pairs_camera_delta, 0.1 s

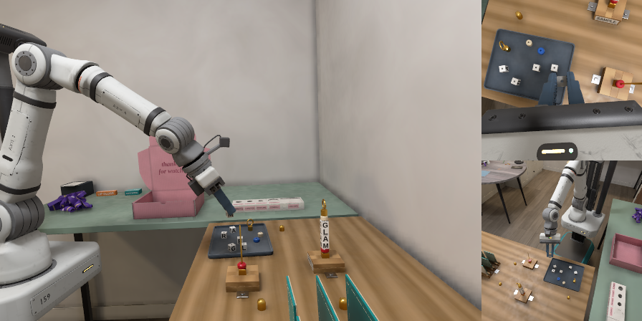R -30 120 717, 55 80 26, 31 9 -95, 15. Camera 329, -6 -99 -11

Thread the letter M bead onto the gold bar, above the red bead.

position x=+11 y=-11 z=-54 rotation rx=+0.5 ry=+8.4 rz=+1.0 grip=-15
